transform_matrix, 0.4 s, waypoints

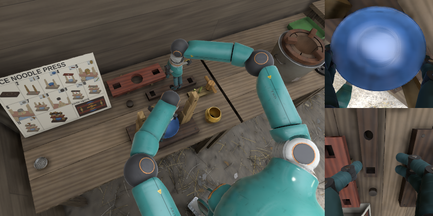R 627 -304 139, 0 2 -100, -95 32 0, 56, tips 0 -37 145, 12 36 147, -12 36 146. L 505 -128 95, -1 0 -100, 39 -92 0, 126, tips 0 76 144, 12 -76 145, -12 -76 145. Base. Camera 316 211 1020, 25 -38 -89, -73 -68 9
right matrix: -0.324 -0.946 0.004 0.627 -0.946 0.324 0.018 -0.304 -0.018 0.002 -1.000 0.139; gripper: 0.056; thumb: 0.000 -0.037 0.145; index: 0.012 0.036 0.147; middle: -0.012 0.036 0.146
left matrix: 0.922 0.388 -0.009 0.505 0.388 -0.922 -0.001 -0.128 -0.008 -0.003 -1.000 0.095; gripper: 0.126; thumb: 0.000 0.076 0.144; index: 0.012 -0.076 0.145; middle: -0.012 -0.076 0.145
base: 0.000 0.000 0.000

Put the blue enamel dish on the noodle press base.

right middle: -0.012 0.036 0.147
left matrix: 0.922 0.388 0.001 0.505 0.388 -0.922 0.002 -0.129 0.002 -0.002 -1.000 0.088; gripper: 0.120; thumb: 0.000 0.058 0.150; index: 0.012 -0.063 0.150; middle: -0.012 -0.062 0.150
